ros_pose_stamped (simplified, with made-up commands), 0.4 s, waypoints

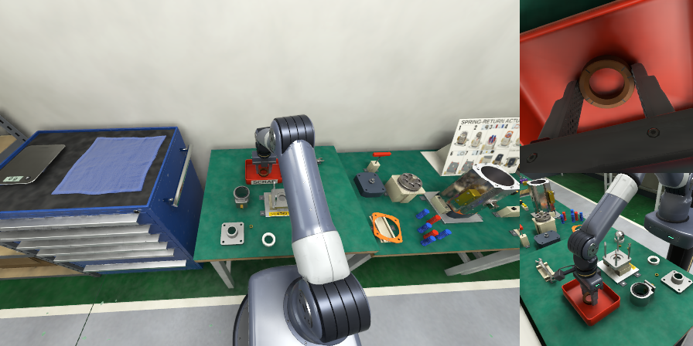R 645 98 21, 0 0 -100, 0 -100 0, 51. Base. Head -3 50. Camera 19 150 753, 64 -3 -77, -5 -100 0
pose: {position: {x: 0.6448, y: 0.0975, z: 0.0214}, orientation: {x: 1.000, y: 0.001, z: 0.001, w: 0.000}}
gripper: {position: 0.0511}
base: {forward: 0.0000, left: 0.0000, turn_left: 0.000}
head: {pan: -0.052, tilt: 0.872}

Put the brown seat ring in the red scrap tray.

pose: {position: {x: 0.6446, y: 0.0981, z: 0.0205}, orientation: {x: 1.000, y: 0.001, z: 0.001, w: 0.000}}
gripper: {position: 0.0664}
base: {forward: -0.0002, left: 0.0001, turn_left: 0.000}
head: {pan: -0.050, tilt: 0.870}
